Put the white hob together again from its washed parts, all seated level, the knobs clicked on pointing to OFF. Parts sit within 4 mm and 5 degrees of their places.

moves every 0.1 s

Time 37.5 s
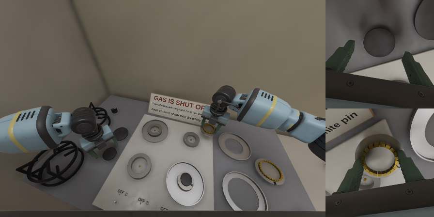C544 R560622336500600500586500449060e615563281 L435627308501600500576500565085e372555266 E500544

R437497505500496500500
R437498505500496500500e456500526
R437497505500496500500
R438497504501496500500
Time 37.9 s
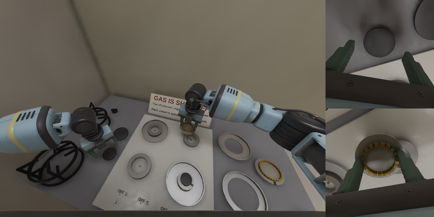C544 R532621339500600499589499454060e596564293 L435627308501600500576500565085e372555266 E500544

R438497504501496500500
R438497505500496500500
R438497505500497501500
R440497504501497501500
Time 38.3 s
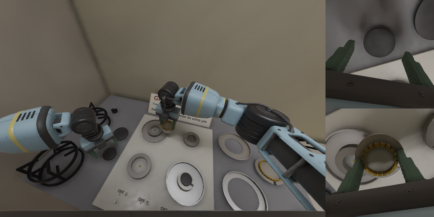C544 R504620341500600499591500459060e571563299 L435627308501600500576500565085e372555266 E500544

R450497503501497500500
R462498502500497500500
R476498502
R488499501
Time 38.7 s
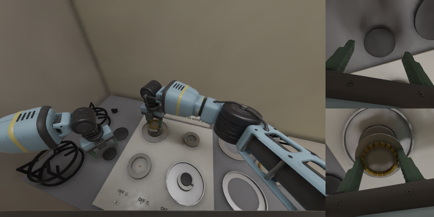C544 R490619341500600499592500462060e553561299 L435627308501600500576500565085e372555266 E500544

R496499501
hold
hold
hold
R501505501501500500500
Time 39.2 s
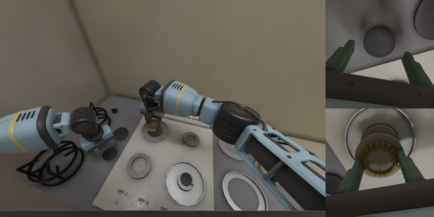C544 R489619342500600499592500462060e552561299 L435627308501600500576500565085e372555266 E500544

R502512502 L500501500
R502517502 L500508499500499501500
R502518502 L501515499
R501516501 L501520499
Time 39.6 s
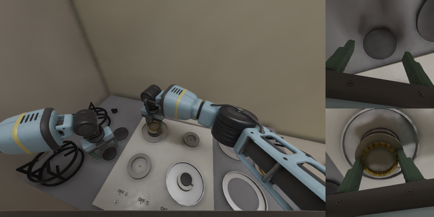C544 R490626342500600500592500462060e552564298 L435630308500600500576500566085e372556266 E500544

R500511500 L500521499
R500506500 L499515500
R500504500500500500515 L500507500500500500465
hold
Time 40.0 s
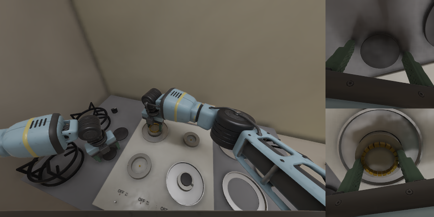C544 R490630343500600500592500462064e551566297 L435637308500600500576500565079e373559267 E500544

hold
hold
R500499500 L500499500
R500492500 L500494500e500494501
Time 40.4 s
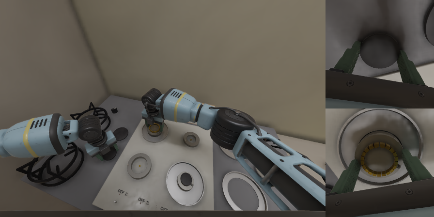C544 R490630343500600500592500462075e551566297 L435637308500600500576500565064e373559267 E500544

R503484498500501500460 L502487502
R516482489500504500460 L510481506
R531486479500508500460 L519479511
R543493472500511500468 L530480518
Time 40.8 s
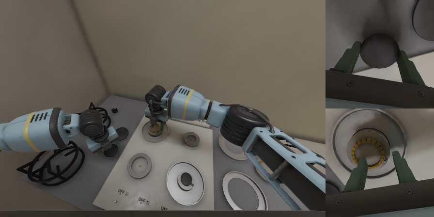C544 R497623338500600501590500456038e563564299 L439630310500600500576500565064e376557270 E500544

R549499467500513500500 L538483523
R552503465499513500500 L541488526
R552504465499513500500 L542490527e538497531
R552505464499513500500 L542491527e540496529
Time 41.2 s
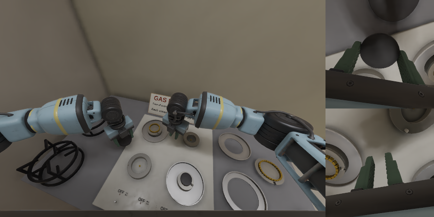C544 R518623323500600501580501440020e589567294 L456625321499600499576501566064e390556284 E500544

R552504464499513500500 L542491527e541498525
R552504464499513500500e552506470 L543491526e542499522
R551504465499513500500 L542491526e544498520
R552505465499514500500 L539493524e543498516
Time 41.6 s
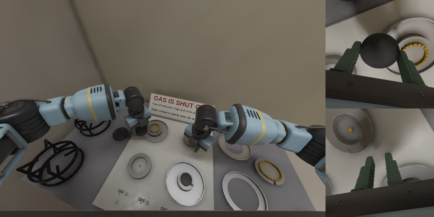C544 R541625308500600501567501425020e613569282 L475621333499600499576501565064e409555294 E500544

R552504465500513500500 L536492523e541498512
R551504465500513500500 L529493518e534498509
R549504466499512500500 L521496512e524499505
R541503472499510500500 L512497508e515499503
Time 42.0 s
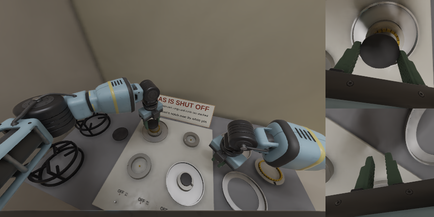C544 R563626293500600501551501414020e633565261 L488619341499600499576501565064e424555298 E500544

R532502478499508500500 L506498505e507498501
R520502486499505499500
R510501493500502499500
R504500497
